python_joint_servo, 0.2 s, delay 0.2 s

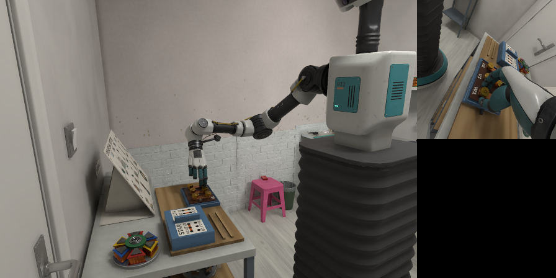R joints 9 49 90 83 -87 -71, 403 -402 61, 1 0 -100, 30 95 0, 26, tips 15 26 124, 24 68 126, 7 68 125, -10 41 66, -21 40 59. Torso joints 442. Base. Camera 832 555 493, -43 -88 -23, -90 44 -3
arm.servo_j([0.164, 0.847, 1.576, 1.454, -1.514, -1.234])
arm.gripper.move(0.026)
arm.move_thumb(0.015, 0.026, 0.124)
arm.move_index(0.024, 0.068, 0.126)
arm.move_middle(0.007, 0.068, 0.125)
arm.move_ring(-0.010, 0.041, 0.066)
arm.move_little(-0.021, 0.040, 0.059)
torso.move(0.442)
base.move(0.000, 0.000, 0.000)

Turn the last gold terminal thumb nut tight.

arm.servo_j([0.378, 0.700, 1.381, 1.325, -1.899, -1.634])
arm.gripper.move(0.017)
arm.move_thumb(0.015, 0.032, 0.124)
arm.move_index(0.024, 0.063, 0.126)
arm.move_middle(0.007, 0.062, 0.125)
arm.move_ring(-0.010, 0.041, 0.065)
arm.move_little(-0.021, 0.040, 0.060)
